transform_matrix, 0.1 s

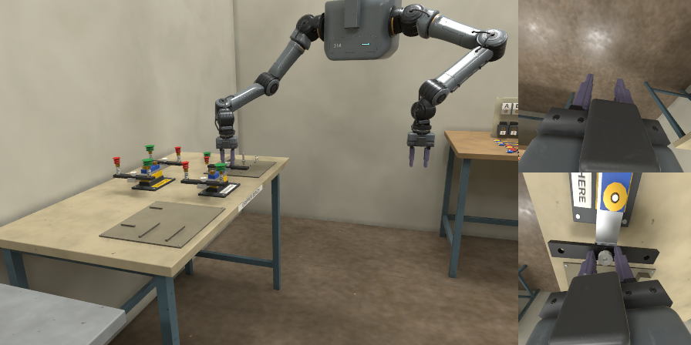R 503 -427 88, 0 0 -100, 52 -85 0, 35. L 301 370 137, 0 0 -100, 30 -96 0, 41. Base. Camera 1864 683 544, -79 -54 -28, -56 83 -3
right matrix: 0.851 0.525 -0.003 0.503 0.525 -0.851 -0.001 -0.427 -0.003 -0.001 -1.000 0.088; gripper: 0.035
left matrix: 0.955 0.296 0.004 0.301 0.296 -0.955 0.001 0.370 0.004 0.001 -1.000 0.137; gripper: 0.041
base: 0.000 0.000 0.000

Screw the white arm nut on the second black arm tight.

right matrix: 0.539 0.842 -0.006 0.503 0.842 -0.539 0.008 -0.428 0.004 -0.009 -1.000 0.087
left matrix: 0.955 0.296 0.004 0.301 0.296 -0.955 0.001 0.371 0.004 0.000 -1.000 0.137
